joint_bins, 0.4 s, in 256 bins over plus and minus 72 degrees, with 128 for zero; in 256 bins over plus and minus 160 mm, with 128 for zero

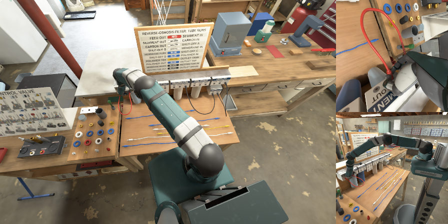R joints -22 74 47 42 -80, 725 231 199, 34 -50 -79, -1 84 -54, 2, tips 23 32 108, 19 54 109, 7 45 63. Torso joints 843. Base. Head -18 58. Camera 3 153 980, 50 -16 -85, -31 -95 0

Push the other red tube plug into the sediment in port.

127 124 137 123 129 22 130 111 136 125 147 138 128 128 128 128 128 128 128 128 128
